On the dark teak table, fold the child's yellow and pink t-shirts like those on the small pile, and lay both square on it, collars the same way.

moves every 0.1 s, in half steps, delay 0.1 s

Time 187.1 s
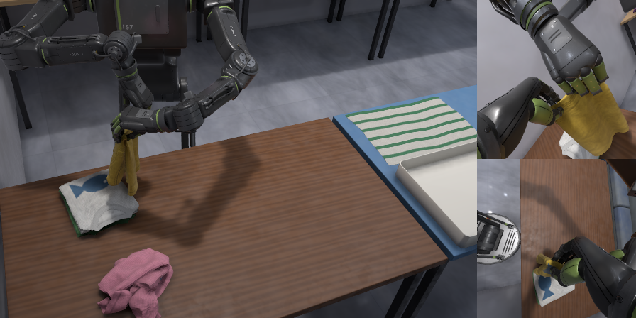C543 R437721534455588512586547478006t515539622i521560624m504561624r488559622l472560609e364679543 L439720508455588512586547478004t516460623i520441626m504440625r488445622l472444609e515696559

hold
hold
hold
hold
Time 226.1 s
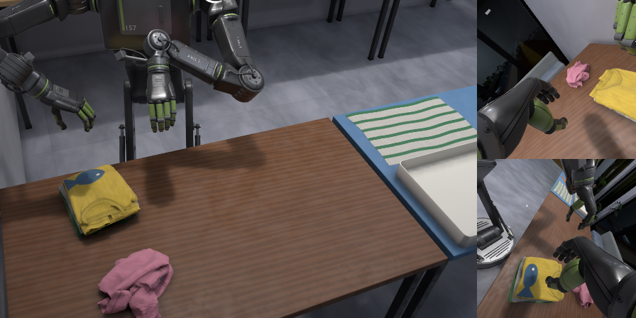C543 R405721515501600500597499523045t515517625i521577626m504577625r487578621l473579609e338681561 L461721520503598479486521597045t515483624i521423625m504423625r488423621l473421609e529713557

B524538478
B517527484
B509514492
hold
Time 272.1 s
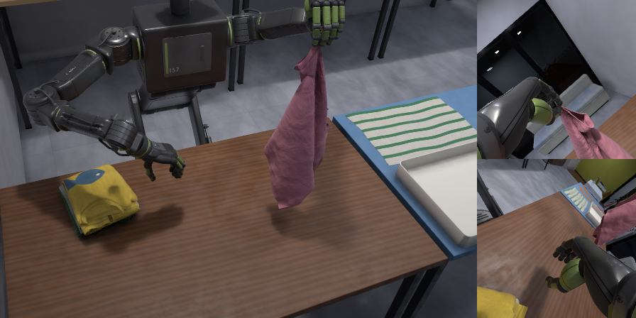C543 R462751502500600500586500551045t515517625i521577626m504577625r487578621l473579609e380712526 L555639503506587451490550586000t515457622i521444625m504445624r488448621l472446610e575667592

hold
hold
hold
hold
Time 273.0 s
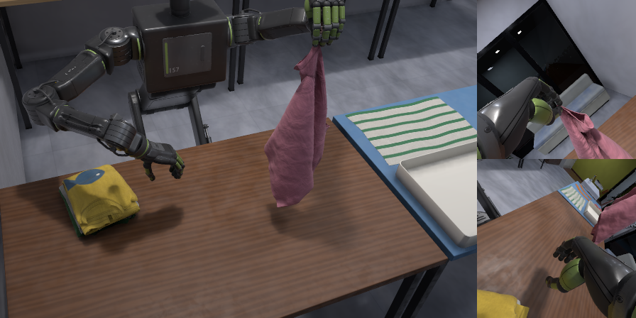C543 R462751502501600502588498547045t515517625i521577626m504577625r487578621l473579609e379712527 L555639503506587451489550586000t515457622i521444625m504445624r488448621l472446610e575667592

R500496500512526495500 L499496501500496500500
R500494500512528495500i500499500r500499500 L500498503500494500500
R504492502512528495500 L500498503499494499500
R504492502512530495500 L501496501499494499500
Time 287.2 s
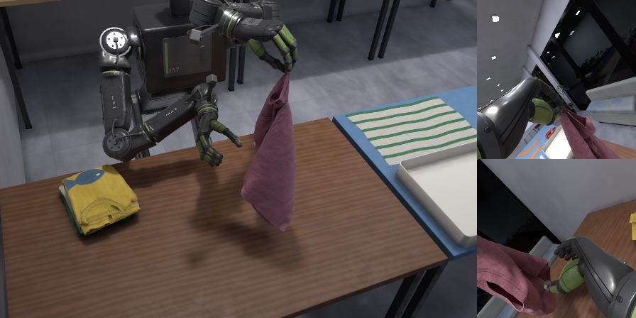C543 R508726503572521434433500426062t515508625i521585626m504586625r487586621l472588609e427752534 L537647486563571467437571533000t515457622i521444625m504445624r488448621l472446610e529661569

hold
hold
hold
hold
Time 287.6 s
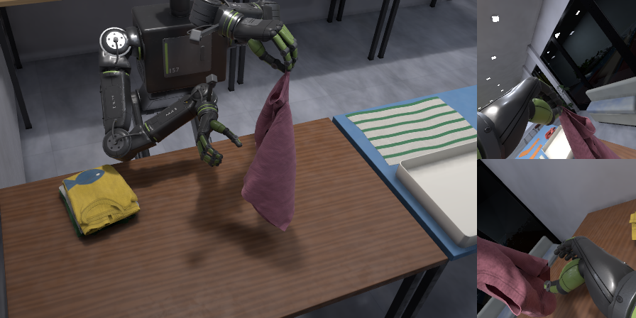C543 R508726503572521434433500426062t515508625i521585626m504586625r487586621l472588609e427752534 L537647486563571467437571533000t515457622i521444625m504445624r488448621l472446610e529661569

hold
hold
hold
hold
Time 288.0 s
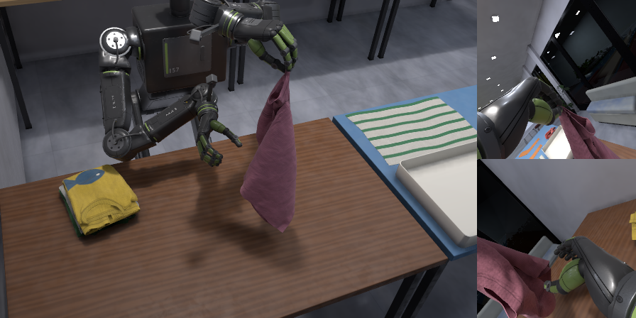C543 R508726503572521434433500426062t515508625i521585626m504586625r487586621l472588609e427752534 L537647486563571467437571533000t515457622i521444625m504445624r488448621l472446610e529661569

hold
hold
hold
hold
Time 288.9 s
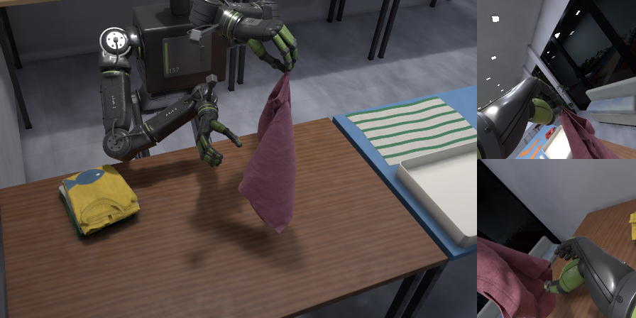C543 R509726503572521434432501426063t515508625i521586626m504586625r487586621l472589609e428752534 L537647486563571467437571533000t515457622i521444625m504445624r488448621l472446610e529661569

R516496491506514492500t500496500i500503500m500503500r500503500l500502499
R517496489508516490500t500497500e544508519
R518498487508518490500t500496500i500503500m500504500r500504500l500504498e548514529
R518500487508518490500e551514532
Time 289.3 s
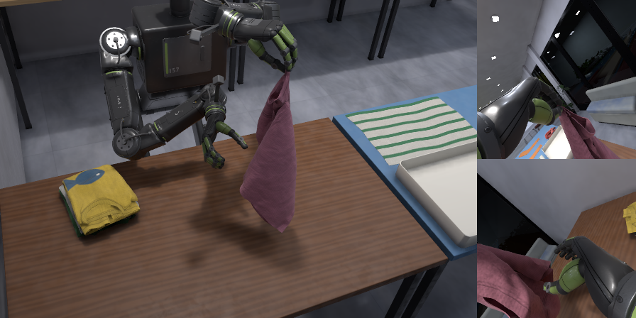C543 R512726500565520427425509435070t515504625i521589626m504589625r487590621l473589609e438753538 L537647486563571467437571533000t515457622i521444625m504445624r488448621l472446610e529660569

R519498488508518490500t500497500i500504500m500504500r500504500l499506498
R519498488508518490500e544486506
R519496485508518490500t500497500i500503500m501503500r500503500l499506498e536472495 L498496504
R518496487508516490500e531470493
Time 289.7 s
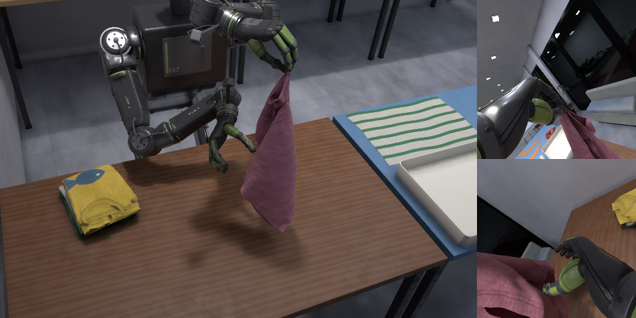C543 R515726497557520421418517445076t515501625i521593626m503593625r487593621l473593608e446753541 L537647486563571467437571532000t515457622i521444625m504445624r488448621l472446610e529661569

R515496489506514492500t500498500i500502500m500502500r500502500l500502499e529474496
R512498492505510493500e521480497
R507498496504508496500e513484496
R503498500501504499500
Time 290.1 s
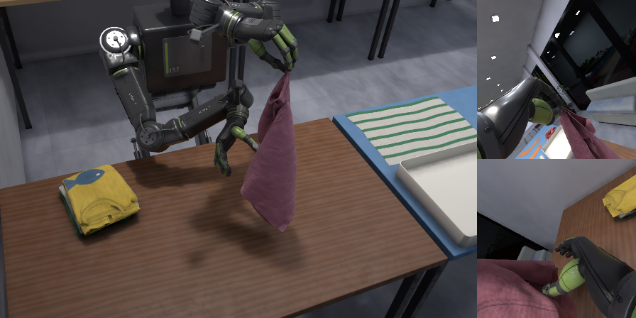C543 R519726493549521415414525456081t515499625i521595626m504595625r487596622l473595607e453746539 L537647486563571467437571533000t515457622i521444625m504445624r488448621l472446610e529660569

hold
R499498501
hold
hold
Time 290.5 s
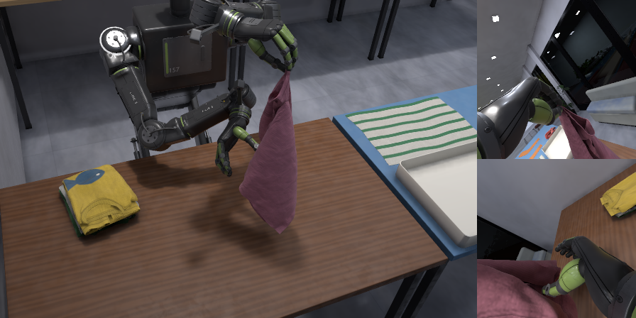C543 R519726493548521415413525457082t515499625i521595626m504595625r487596622l473594607e453746539 L537647486563571467437571532000t515457622i521444625m504445624r488448621l472446610e529660569

hold
R497498500
hold
hold
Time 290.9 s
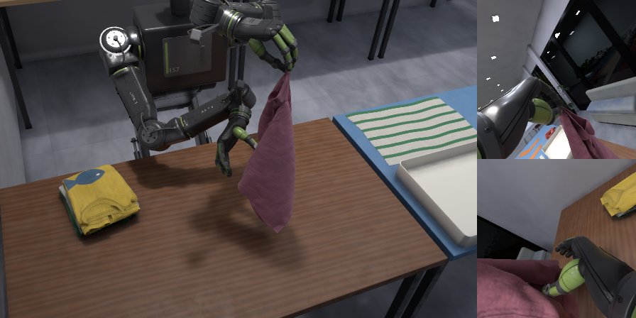C543 R519726493548521415413525457082t515499625i521595626m504595625r487596622l473594607e453746539 L537647486563571467437571532000t515457622i521444625m504445624r488448621l472446610e529660569

hold
hold
hold
hold
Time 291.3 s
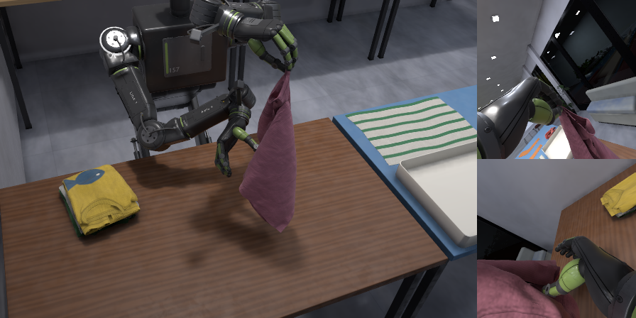C543 R519726493549521415413525457082t515499625i521595626m504595625r487596622l473594607e453746539 L537647486563571467437571533000t515457622i521444625m504445624r488448621l472446610e529660569

hold
hold
hold
R501498499
R506500495t500499500i500501500r500497500l499500500e500488492
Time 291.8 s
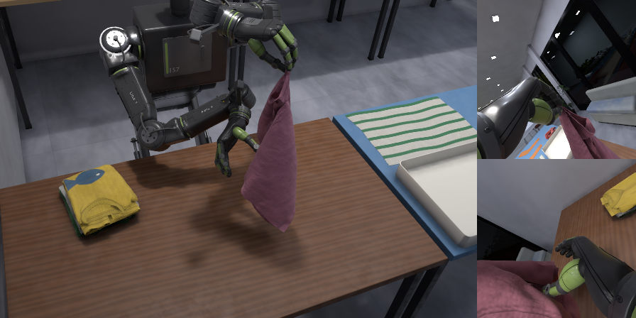C543 R519726493548521415413525457082t515499625i521595626m504595625r487596622l473594607e453746539 L537647486563571467437571533000t515457622i521444625m504445624r488448621l472446610e529660569

R512502489t500504500i500499500m500499500r500495500l499498501e502482487
R514502482t500501500i500498500r500499500l499502499e503482489
R514502479t500503500i500499500r500497500l500499500e503478489
R515504478t500500499i500498500m500498500r500501500l500502499e503474486
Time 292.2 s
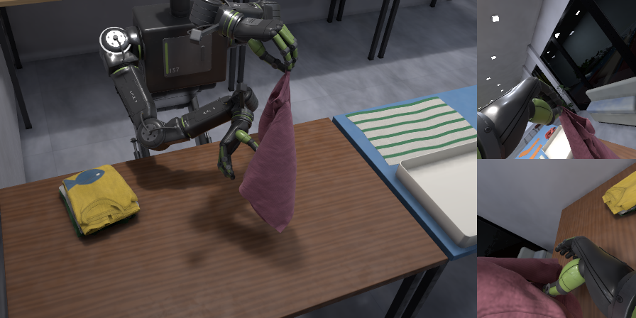C543 R522727489548521415413525457079t515501625i521594626m504595625r487593622l472593608e453742537 L537647486563571467437571533000t515457622i521444625m504445624r488448621l472446610e529660569

R515504478t500503500i500499500m500499500r500497500l500499500e502476487
R512504481t500500499i500498500m500498500r500501500l499504499e503482492
R508502488t500499500e500484492
R503500492t500499500e502488493
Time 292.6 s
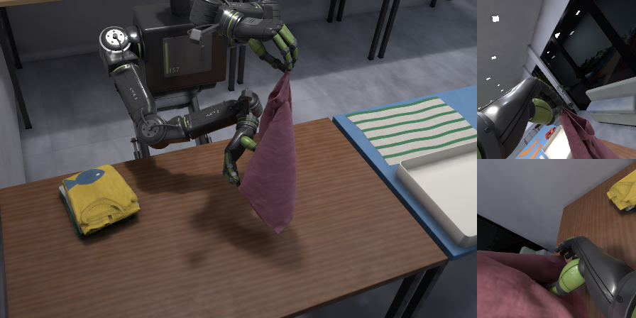C543 R525728484548521415413525457076t515502624i521593626m504593625r487592622l473590609e454737534 L537647486563571467437571533000t515457622i521444625m504445624r488448621l472446610e530660569

R502500496e500494497
R500498500
hold
hold
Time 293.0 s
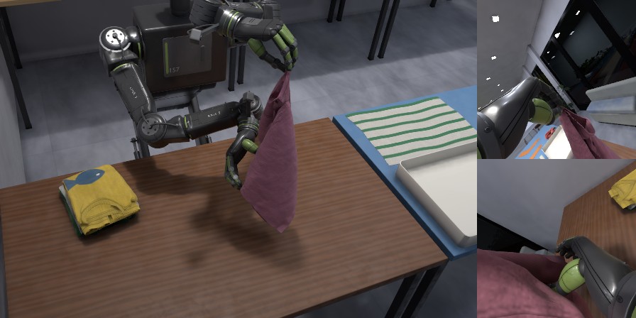C543 R525728483548521415413525457076t515501624i521592626m504592625r487593622l472593608e454737534 L537646486563571467437571533000t515457622i521444625m504445624r488448621l472446610e530660569

hold
hold
hold
hold
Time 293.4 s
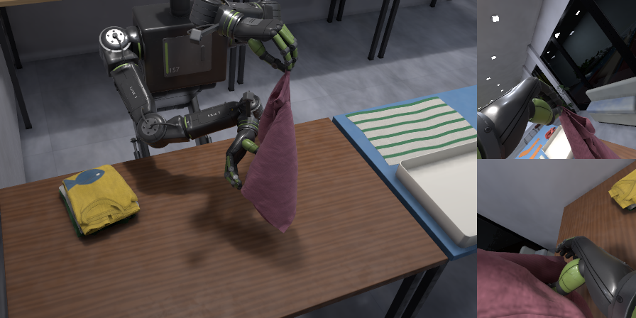C543 R525728483549521415413525457076t515501624i521592626m504592625r487593622l472593608e454737534 L537647486563571467437571533000t515457622i521444625m504445624r488448621l472446610e530660569

hold
hold
hold
hold
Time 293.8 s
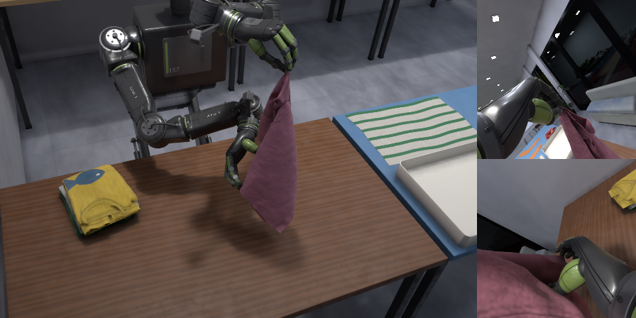C543 R525728483549521415413525457076t515501624i521592626m504592625r487593622l472593608e454737534 L537647486563571467437571533000t515457622i521444625m504445624r488448621l472446610e530660569

hold
hold
hold
hold
hold
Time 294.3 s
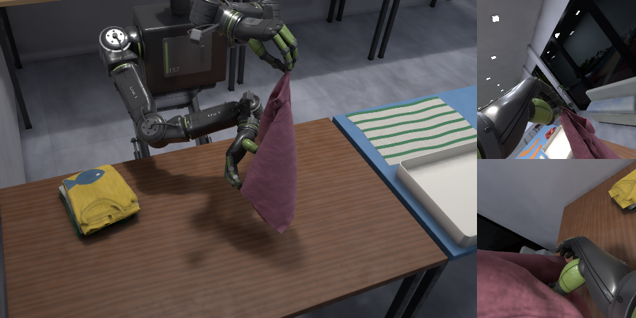C543 R525728483549521415413525457076t515501624i521592626m504592625r487593622l472593608e454737534 L537647486563571467437571533000t515457622i521444625m504445624r488448621l472446610e530660569

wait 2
Rt500503500i500499500m500498500r500497500l500499500
R501496501t500504500m500499500r500495500l500497501e499488493
R503496500499498501500t500508501i500497500m500498500e498482489
R501496499498498504500t501512500i500494500m500496500r500496500l499499500e496484490
Rt501512500r500497500l499500500e497488494
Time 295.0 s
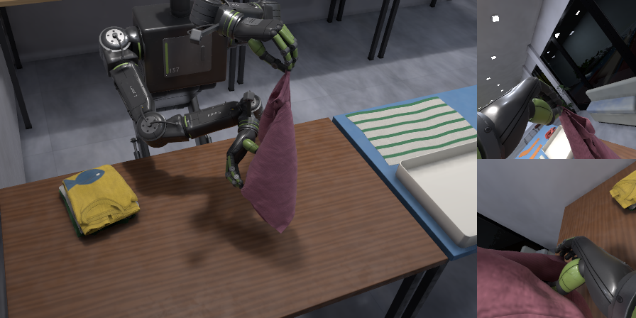C543 R526728483549521415414523456066t515509625i521589626m504590625r487588621l473587610e453734532 L537647486563571467437571533000t515457622i521444625m504445624r488448621l472446610e529660569

R500498500t500509499i500495500m500496500r500497500l499499499
R500498500499498501500t500508499i500493500m500494500r500494500l499497499
R503498500497498503500t500507499i500493499m500493499r500493500l500496499
Rt500507499i500493499m500493499r500493500l500495499
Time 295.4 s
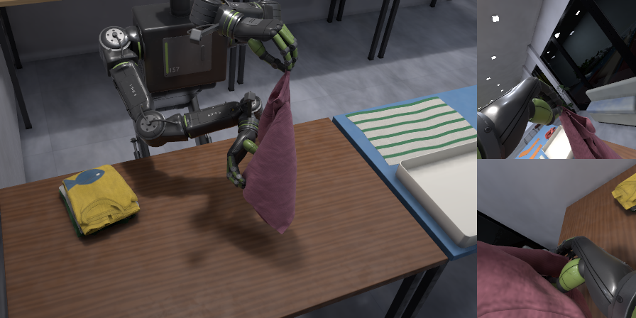C543 R526728483550521416414522455049t516519624i521582626m504585625r487583621l473583611e453733532 L537647486563571467437571532000t515457622i521444625m504445624r488448621l472446610e530660569

R501496501499498501500t500507499i500494499m500493499r500493500l500495499e500490494
R503496500500498503500t500506499i500494500m500494500r500494500l500495500
Rt500505499i500495500m500495500r500495500l500495500
R500496500499498501500t500505500i500495500m500496500r500496500l500495500
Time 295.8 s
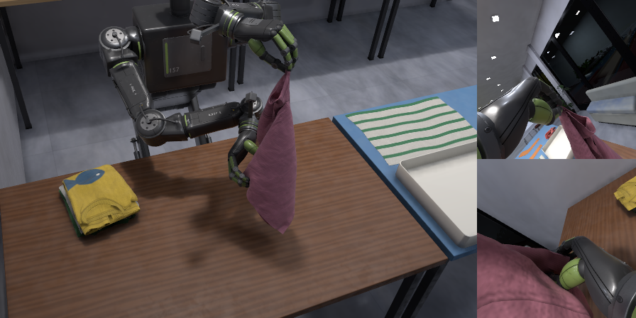C543 R527728482550521416414520454033t516527623i521574625m504576624r487575622l473577609e453732531 L537647486563571467437571533000t515457622i521444625m504445624r488448621l472446610e530660569

R500496500497498503500t500504500i500496500m500496500r500496500l500495500
R501496499t500504500i500496500m500496500r500496500
R503496500499500501500t500504499i500496500m500496500r500496500l500496500
R501496501499498501500t500504499i500496499m500496500r500496500l500496500
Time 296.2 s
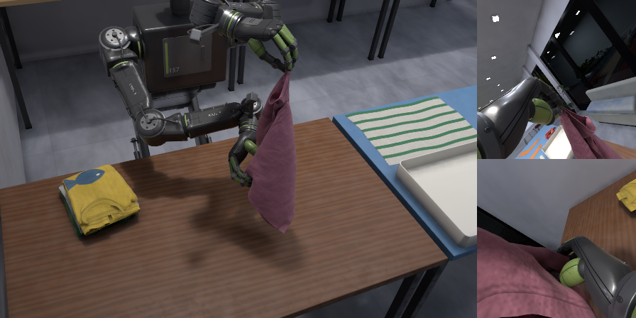C543 R527728482550521416414518453022t516532622i521569625m504571624r487569622l473571609e453731531 L537647486563571467437571533000t515457622i521444625m504445624r488448621l472446610e529660569

R501498501498498504500t500504499i500496499m500496500r500496500e499492496
Rt500503500r500497500l499497500e497488494
R500496500499500501500m500498500r500498500
R500496500499498501500t500502500i500498500m500498500r500498500l500498500
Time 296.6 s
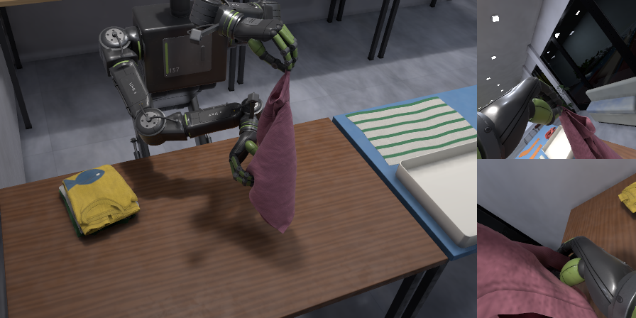C543 R528728482551521416414516452015t516536622i521565624m504567624r487565622l472567609e453729530 L537647486563571467437571533000t515457622i521444625m504445624r488448621l472446610e529660569

R500498503t500502500m500498500r500498500l500498500
R498498504497498503500t500503500i500498500m500498500r500498500l500498500
Ri500498500m500498500r500498500l500497500
R499498501t500502500i500498500m500498500r500498500
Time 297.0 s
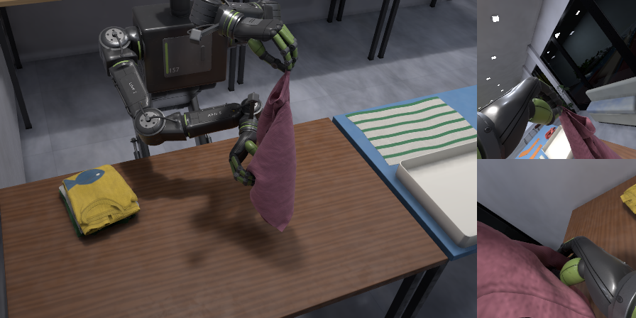C543 R528728482551520417414514450010t516539622i521563624m504564624r487563622l472565609e452730530 L537647486563571467437571533000t515457622i521444625m504445624r488448621l472446610e529660569

Rt500502499i500497500m500498500r500497500l500498500
Rt500502499m500498500l500498500
Rt500502500i500498500m500498500r500498500l500498500
Rt500502500m500498500
Ri500498500r500498500l500498500
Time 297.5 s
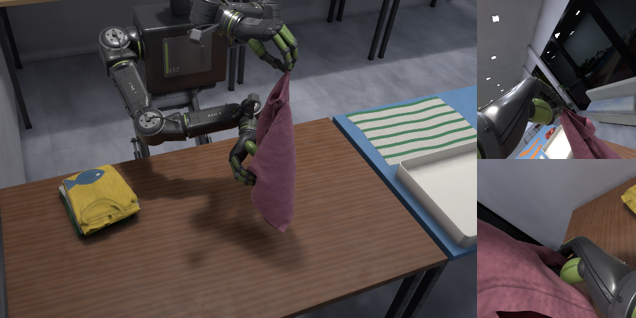C543 R528728482552520417414514450005t516541621i521560624m504562624r487560622l473562609e452730530 L537647486563571467437571533000t515457622i521444625m504445624r488448621l472446610e529660569

Rt500502500m500498500
Rt500502500i500497500r500498500l500498500
Rt500503499m500498499
Rt500504499i500497499m500498499r500498500l500498500
Rm500498500
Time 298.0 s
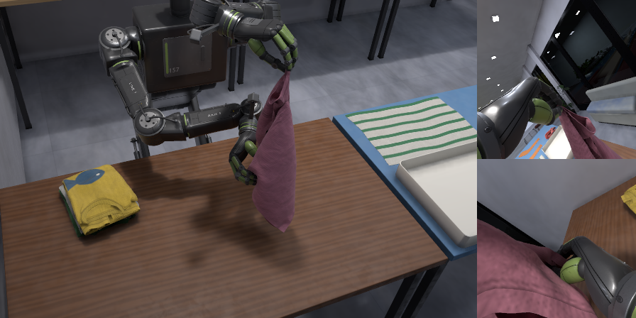C543 R528728482552520417414514450002t516542622i521559624m504559624r487557622l473559609e452730530 L537647486563571467437571533000t515457622i521444625m504445624r488448621l472446610e529660569

hold
Rr500499500
Ri499496499m500498499l500499500
Rr500499500
hold
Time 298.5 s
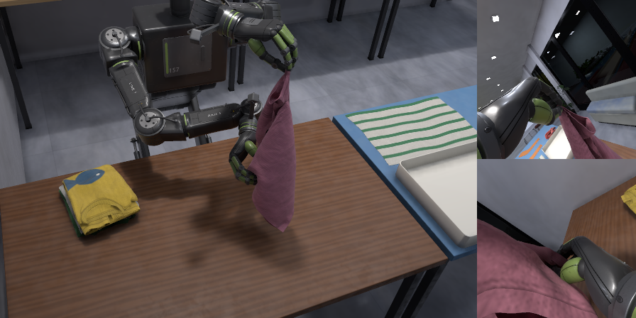C543 R528728482552520417414514450002t516542622i521559624m504558624r487556622l473558609e452730530 L537647486563571467437571533000t515457622i521444625m504445624r488448621l472446610e529660569

Rt500504499i500496499
hold
hold
Rt500505498m500498500l500499500
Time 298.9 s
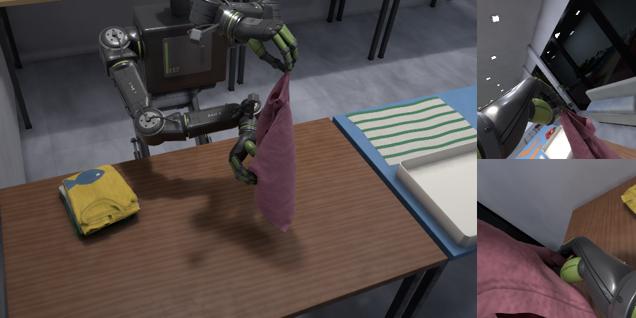C543 R528728482552520417414514450002t516542622i521559625m504558624r487555622l473557609e452730530 L537647486563571467437571533000t515457622i521444625m504445624r488448621l472446610e529660569

Rr500499500
hold
Ri500495499
hold
hold
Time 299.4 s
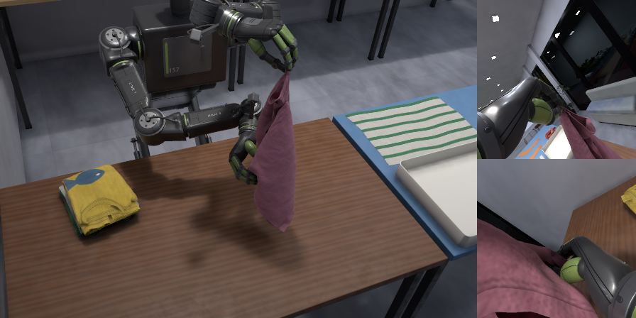C543 R528728482552520417414514450001t516542622i521558625m504557625r487554622l473556609e452730530 L537647486563571467437571533000t515457622i521444625m504445624r488448621l472446610e529660569

hold
Rm500498499
hold
R493496504500496503500 L500498506
R486494505500492506500 L501498510500502500500
R476492506500488506500e465520491 L502498514499504499500
R470490509500484506500e456532494 L503498519499506499500e533492513
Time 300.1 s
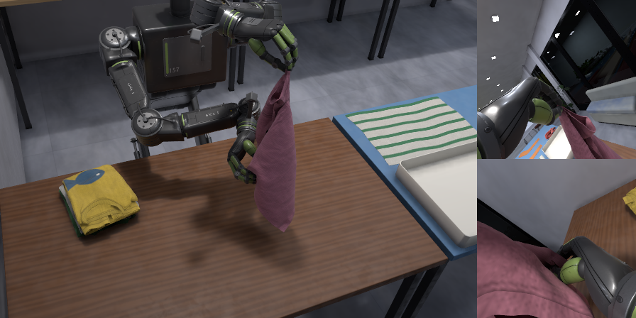C543 R526727482554522419416511447001t516541622i521558625m504557624r487554621l473556609e448731528 L537647487563571467438571533000t515457622i521444625m504445624r488448621l472446610e533660570

R466486510498482507500e448532493 L503500521499506499500
R464484511497480508500e446530495 L503500524497506497500
R463484512497480508500e444526495 L504502526499508496500
R463484512497480508500e445518493 L504500526500508497500
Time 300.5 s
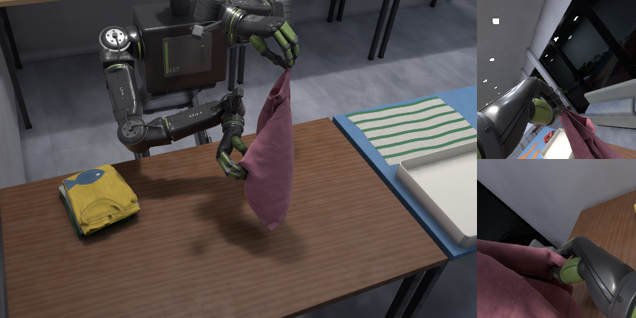C543 R519725484564525427424507435001t516541622i521558625m504557624r487554621l473556609e436738527 L538647491562568462441573535000t515457622i521444625m504445624r488448621l472446610e541659573

R465484513497480508500e446516495 L504500526499506499500
R467484514498480510500e450516499 L503500527499506499500
R468482516501480510500e452508498 L504500529499506499500
R468480516501480510500 L506498530500506500500
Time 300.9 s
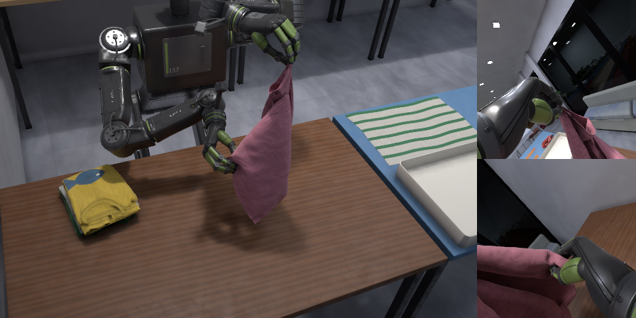C543 R513722487572528436433501426001t516541622i521558625m504557624r487554621l473556609e427740526 L539647496562567459444574537000t515457622i521444625m504445624r488448621l472446610e547659576

R468478516502482511500 L507500531500508500500
R469476517506482513500 L506500533500508500500
R468474518506482513500 L507502534500506500500
R468474518506482513500 L505502536500506500500
